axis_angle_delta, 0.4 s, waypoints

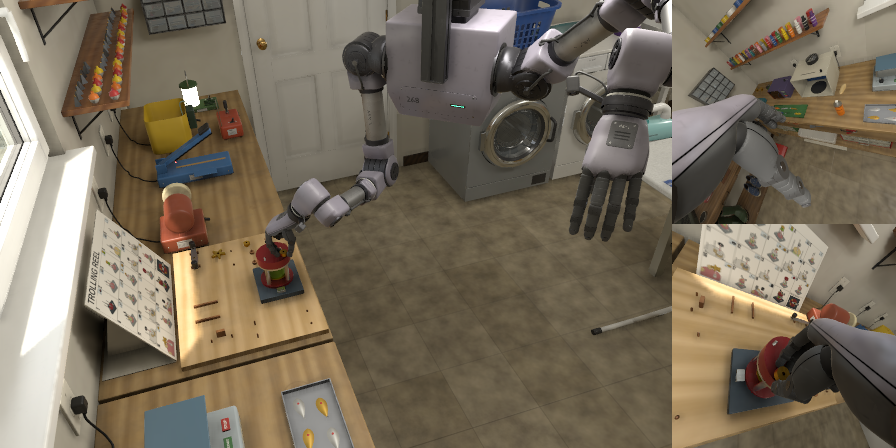R 396 -329 154, -1 1 -100, 22 -97 -1, 19, tips 13 28 125, 22 62 125, 5 62 125, -12 42 56, -28 39 51. L 592 425 635, 0 0 -100, -100 0 0, 96, tips 15 12 123, 26 -105 124, 5 -106 125, -16 -106 122, -40 -102 103. Base. Camera 1357 447 1127, -69 -42 -59, -48 88 -7

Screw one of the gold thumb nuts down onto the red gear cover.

right position: -0.1 0.1 0.1; rotation: 0.00 -0.01 1.00 53.1; gripper: 2.9; thumb: 0.1 -0.4 -0.1; index: 0.1 0.6 0.0; middle: 0.0 0.6 0.0; ring: 0.0 -0.2 0.8; little: 0.0 -0.2 0.6
left position: 0.0 0.0 -0.1
base: 0.0 0.0 0.0
